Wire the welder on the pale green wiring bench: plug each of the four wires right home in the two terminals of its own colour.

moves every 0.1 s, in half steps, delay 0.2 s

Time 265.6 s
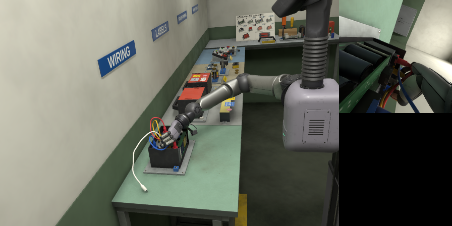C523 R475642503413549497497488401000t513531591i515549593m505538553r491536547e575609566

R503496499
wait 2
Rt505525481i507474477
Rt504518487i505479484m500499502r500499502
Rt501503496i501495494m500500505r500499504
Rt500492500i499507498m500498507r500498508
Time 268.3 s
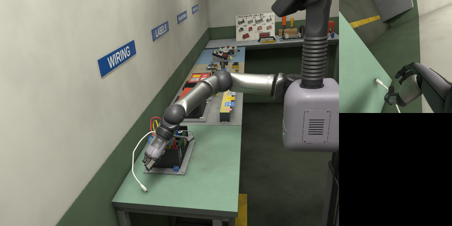C523 R467646462469593520448501415014t514521590i514558591m505537563r492534555e542594528

R468560505
R477540508
R489522506
hold
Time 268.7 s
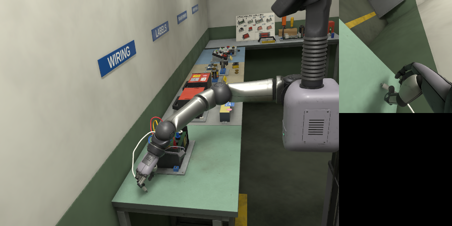C523 R461657461475595518443500418014t514521590i514557591m505537563r492534555e540603521

R499502502
hold
hold
hold
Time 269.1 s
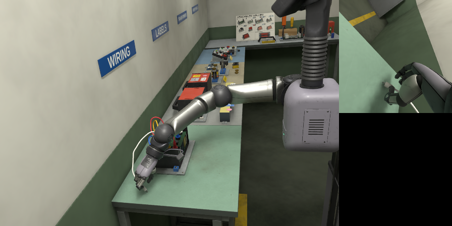C523 R460659462474595518443500418014t514521590i514557591m505537563r492534555e540604520

R497504503497504503500
R494512509493506508500
R491518512
R491520512493502506500
R491516507
R491514505
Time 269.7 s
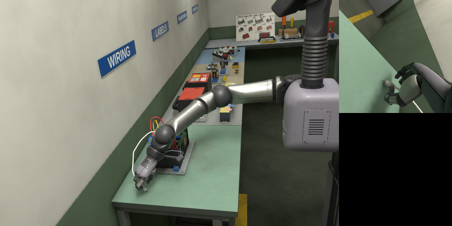C523 R459661463472595515441496419014t514521590i514557591m505537562r492534555e540605522

hold
hold
hold
hold
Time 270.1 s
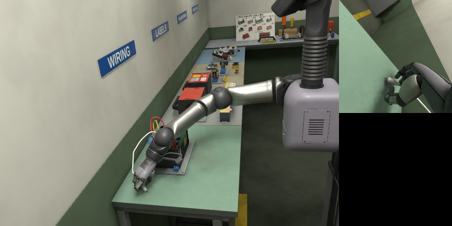C523 R457663464471595514441494419014t514521590i514557591m505537563r492534555e540607521

R503502497t501504500i501495500
R503502497502500501500
R503502497i500495500
R503500497t500502500i500495500
Rt500502500i501495500
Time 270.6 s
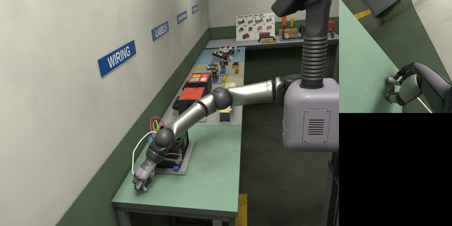C523 R457664464471595515441494419008t515525590i515553592m505537562r492534555e540607521

Rt500502500i501495500
Rt500503500i501495500
Rt500503500i500497500
Rt500502499i500497498
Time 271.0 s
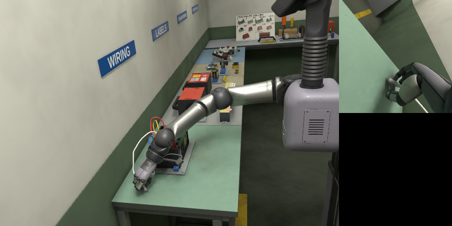C523 R457664464471594515441494419003t515527591i516548592m505537562r492534555e540607521

Rt501508495i502492494m500500498r500500498
Rt502513492i503487491m500500497
Rt501514492i502487491r500500497
Rt501514493i501486492m500500497
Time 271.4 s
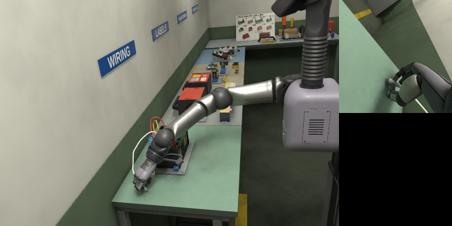C523 R457664464471594515441494419002t515527590i517547591m505537561r492534554e540607521

Rt500509496i501491495m500500497r500500498
Rt500507497i501493496r500500498
Ri501493496m500500497r500500498
Rr500500498
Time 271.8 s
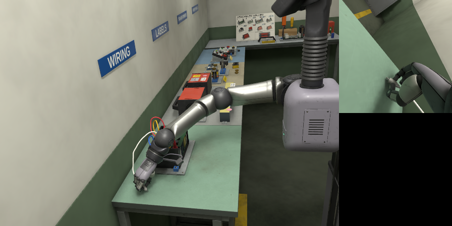C523 R457664464471594515441494419002t515528590i515547592m505537557r492534551e540607521

R505494498t501509496i502491495m500500498r500500498
R509486495m500500498r500501498
R519472490m500500498r500501498
R527458485502502501500t501510495i498490494
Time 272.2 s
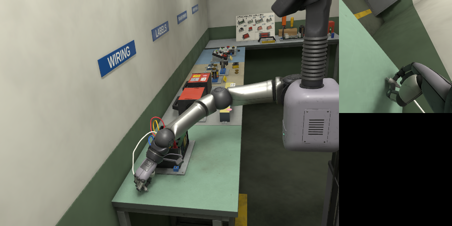C523 R458663464471594515441494419002t515527591i519546592m506537555r492534549e540606522

R539440489503506503500e507458531
R550422498505510504500m500501499r500501499e512446541
R557408514508514507500t503512493i498489492e519432550
R562398529513518511500t503515492i498487491e526426555
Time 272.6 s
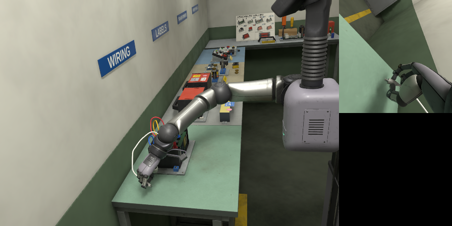C523 R463655462470594517439495421002t514527591i520546592m506537553r492535547e541600526

R566400541516524513500t503517490i500485489e532426556
R569402549519526516500t503518490i503483488e534428550
R572410558523528518500t503519488i504482486e536432544
R573420565526530517500t503520487i504481485e540432541
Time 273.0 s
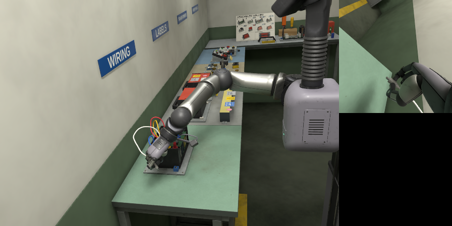C523 R473639469466590528431496428002t515528590i516546592m506538553r492536547e546588535

R576430573529532518500e538440534
R577438578532534517500e538444530
R571448586534536518500e537450525
R563458596535538516500e535458525
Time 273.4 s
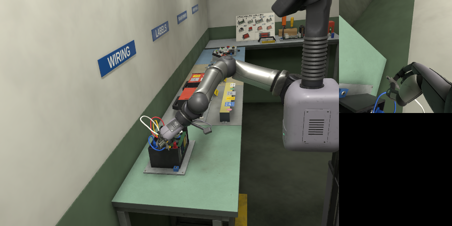C523 R485626481463581547420498440001t516529590i516546592m506538553r492536547e552578541

R553472605535540514500e534468524
R543486614533542513500e530478523
R530496619534542511500e525488523
R522504623533542509500e522496521
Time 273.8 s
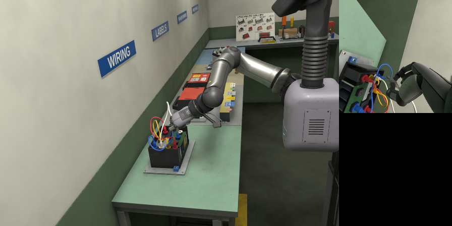C523 R494620498469567568409500459001t516529590i516546592m506538553r492536547e558572545

R512512623532542506500e514504519
R501518623530542505500e509510516
R492532613528540505500t502518489i504483487e497510503
R487548598525536503500t501513492i503486490m500500499r500501499e487506490
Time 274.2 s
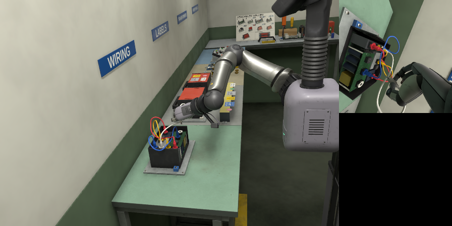C523 R497621519484552584402500481001t516529590i516546592m506538553r492536547e561572549

R488560573519528501500t500509495i502490493e478508479
R492566542513518501500t501512494i503488492e472506472
R497560518506510500500t500509496i502491494e474508473
R500546504t500511495i502489494
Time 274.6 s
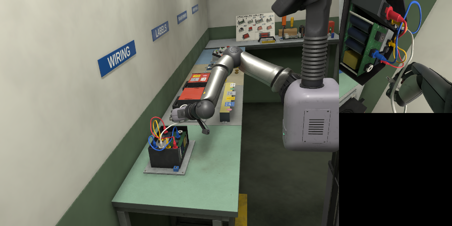C523 R496630533499542591400500499002t516528590i516546592m506538552r491537546e558573547

R500530500m500500501
R501516498r500499501
Rt501512494i502488493
Rt502514493i502486491
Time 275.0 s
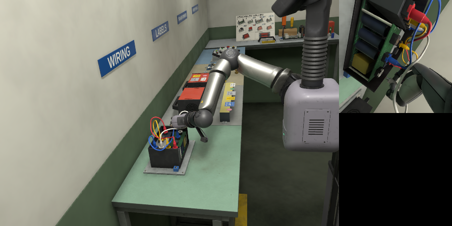C523 R496636534501541591400500501002t515528591i517546593m506538552r491537546e556575544

Rt502517491i503484489
Rt502519489i504483487
Rt502520488i504481486
Rt503522486i505479484
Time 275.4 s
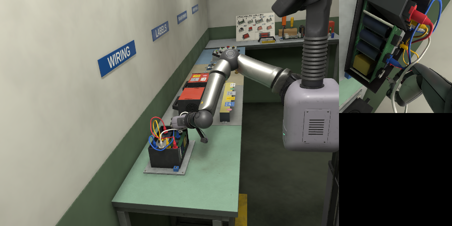C523 R496636534500541591400500501001t515528591i515546592m506538553r492536547e556575544

hold
Ri505479483
hold
hold
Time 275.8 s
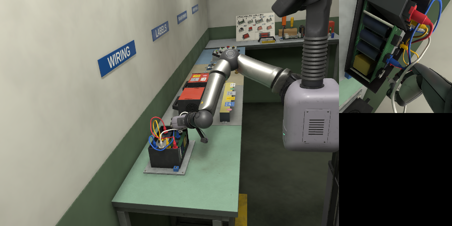C523 R496636534500541591400500501001t515528591i516546593m506538553r492536547e556575544

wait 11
R501504498504500500500
R500508496508500501500e487496480
R500512496510500502500t502521487i504481485e483494472
R500510496510500502500t502523485i505479483e484490470
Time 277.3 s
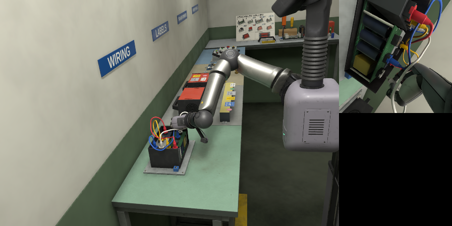C523 R496637534501540591400500501001t515528591i515546593m506538553r492536547e555575544

R501506498508500501500t503523485
hold
hold
hold
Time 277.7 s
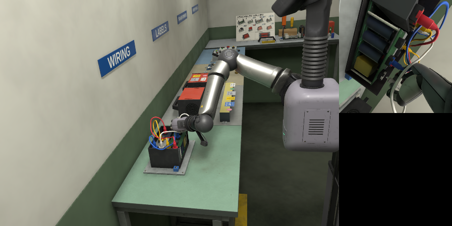C523 R495638533500536593400499501001t515528591i516546593m506538553r492536547e553574540

R502504501
R502508501
R502510501
R502512501
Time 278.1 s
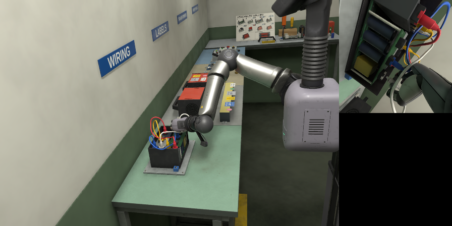C523 R495638533500536593400499501001t515528591i516546593m506538553r492536547e553574540

R503510499
R504510500
R504510500
R503510499
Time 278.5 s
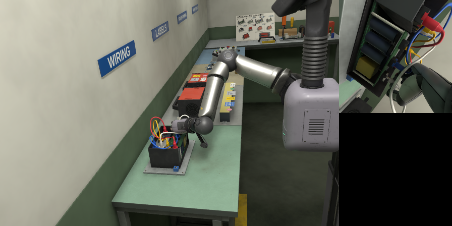C523 R495639533500536593400498501001t515528591i516546593m506538553r492536547e552574540

R503510499
R503508499
hold
hold
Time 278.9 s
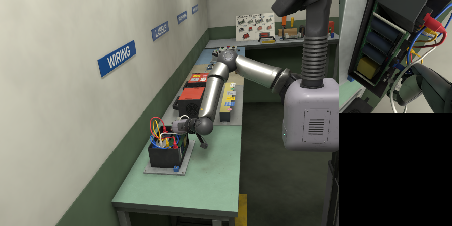C523 R495640533500536593400498501001t514529591i515546593m506538553r492536547e552575539

R505510498508498501500t504526481i506476478
R506514496514498503500t505527479i507475476e484504474
R508518497e484502470
R509520499508500501500e486498471
R509520499e489498479
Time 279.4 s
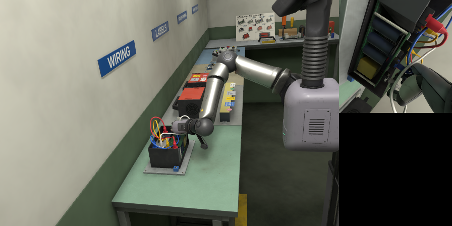C523 R495640533499532595400496501000t514529591i515546593m506538553r492536547e551575537

R510520502503500499500e491496479
R510522502e492498482
R512524503501498498500e492500482
R512526503501498498500
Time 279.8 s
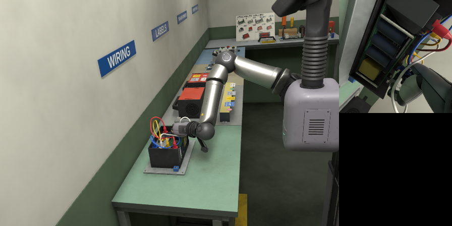C523 R496642533499530595400495501000t513530591i515548593m506538553r492536547e549573533

R514528503501498498500
hold
hold
hold
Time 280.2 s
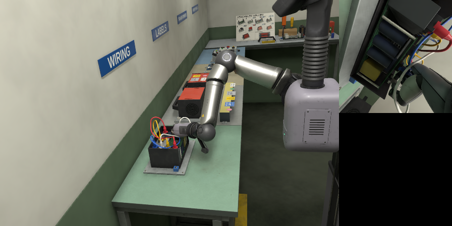C523 R496642533498530595400493501000t511532590i515549593m506538553r492536547e549573532

hold
R509518504t508523482i507471475
R506510502
R504506501
R502500501
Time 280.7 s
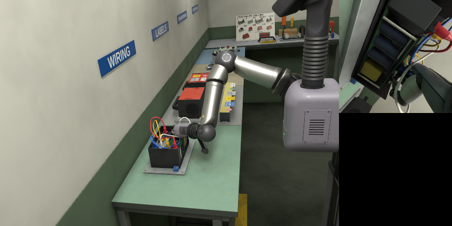C523 R496643533499530595400493501000t510532590i515550593m506538553r492536547e549573532

R502498501
R502498501
R502498501
hold
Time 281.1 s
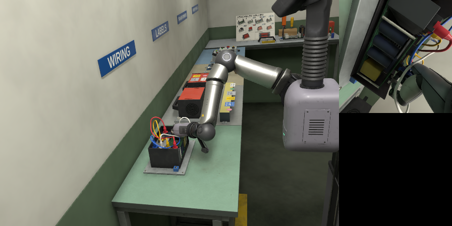C523 R496642533499530595400495501000t512532590i515549593m506538553r492536547e549572532

hold
R503498499500500500500
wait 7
Ri506474478
Rt504516488i504480485m500499502r500499502
R502500501t503501497i501497495m500500505r500499504
Rt502489500i499509498m500498507r500500506
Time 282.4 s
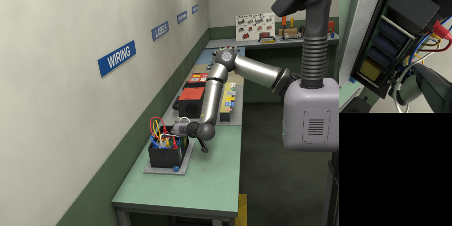C523 R496642533499531595400495501000t512531590i515549593m506538553r492536547e549572532

Rt501488501i498511499m500499507r500500506
R503498499t501487502i498512500m500500507r500499504
R503492499498500499500t500495501i498508500m500501506r500499503
R501482496496500499500t500498500
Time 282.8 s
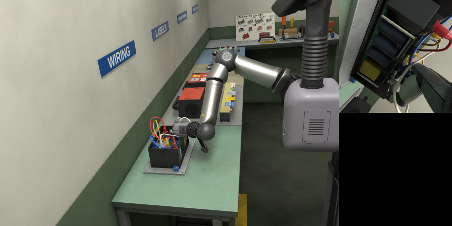C523 R496642533499531595400495501015t514520591i514559591m505536562r492535554e549572532

R500468494490498498500
R502452490486498499500t500501500m499500500
R503434482479498498500t500501500i500499500m500500498
R505422472475496497500i500498500m500500497
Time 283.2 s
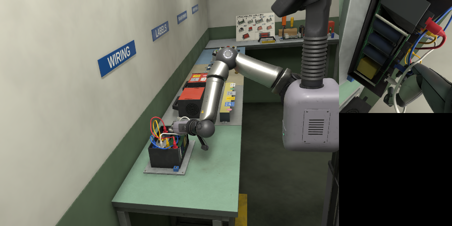C523 R496638532499535594400496500019t514519591i514563591m505537565r492534556e552568533

R507418460472494493500i500497500e549454528
R510418452472492493500i500497500e549458528
R522422451476488495500e552462527
R536428452480484496500e554464528
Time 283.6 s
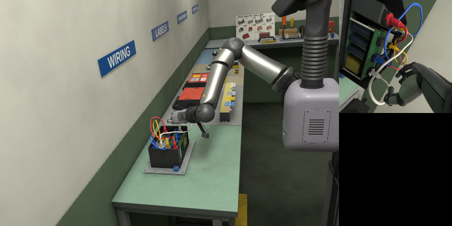C523 R496628528498546589400498499017t514519591i514561591m505537563r492534556e558562536

R545440457486482497500
R548450465490480498500
R541464473494484500500
R532474478496488499500
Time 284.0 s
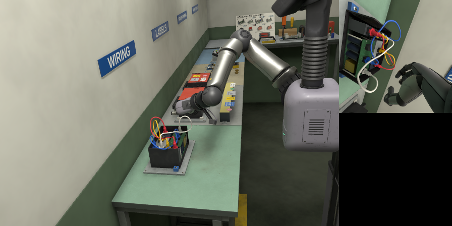C523 R503616520491556582401500489016t514520591i514559591m505537562r492534556e568555542

R519484486
R510492491498496499500
hold
hold
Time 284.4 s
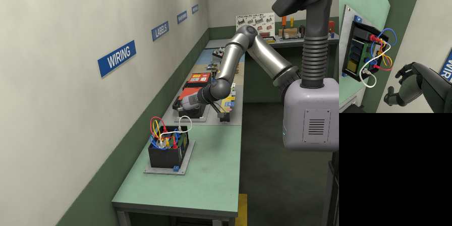C523 R507613517486558580401500483016t514520591i514559591m505537562r492534556e572553544

hold
R501496486500498500500t499495499i499505500
R503494471500496500500t499488502i499513503
R506490451500492500500t499488503
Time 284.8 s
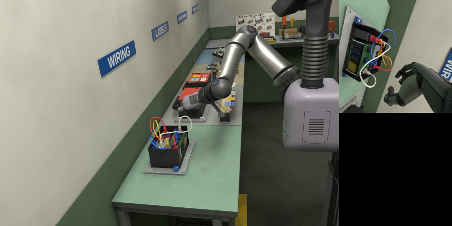C523 R507613517486558580402500483016t514520591i514559591m505537562r492534556e572553544

R507488434500490500500
R510486414500486500500e476488456
R510486399500484500500
R507490389500482500500
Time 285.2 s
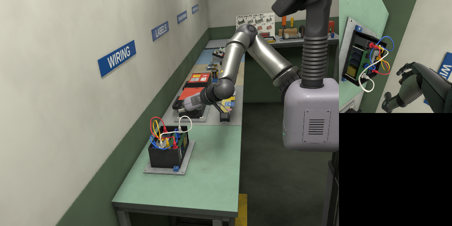C523 R507611508481558579403500477035t513507594i513572594m505537562r492534556e570551539

R504492386500482500500
R503496394500484500500e468494429
R503498406502486501500e471498437
R501500427502490501500
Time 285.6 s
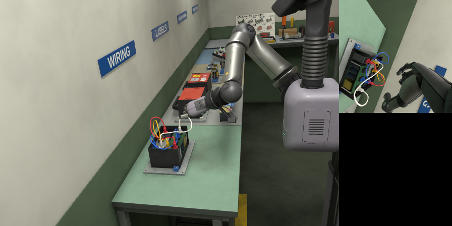C523 R508610490474558577405500468035t513507594i513572594m505537562r492534556e565549527

R500500444502492501500
R501500466
hold
hold
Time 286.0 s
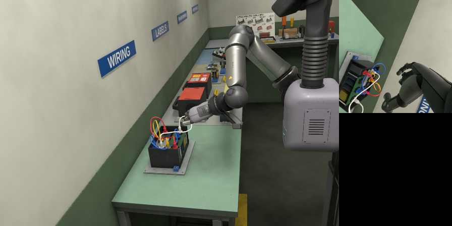C523 R508610480470557576407500463035t513507594i513572594m505537562r492534556e562549520

hold
hold
hold
hold
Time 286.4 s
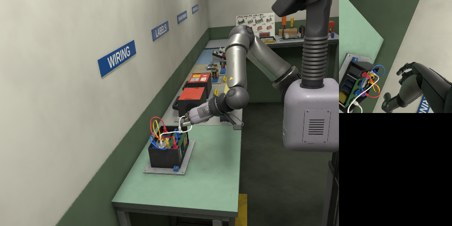C523 R508610479470557576407500463035t513507594i513572594m505537562r492534556e562549519

hold
hold
hold
hold
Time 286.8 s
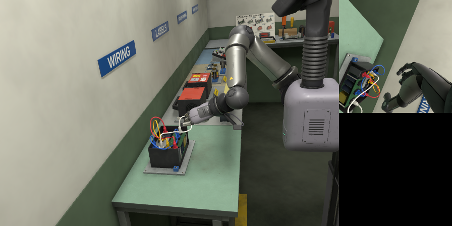C523 R508610479470557576407500463035t513507594i513572594m505537562r492534556e562549519

done
